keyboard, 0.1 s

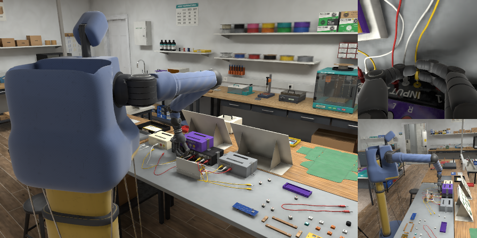R 16 860 1856, 17 98 -12, -67 20 72, 1, tips 0 -14 159, 15 6 160, -15 14 160. Base. Camera 890, 0 30 95, 100 1 0

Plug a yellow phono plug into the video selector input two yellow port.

> d1 w1 x1
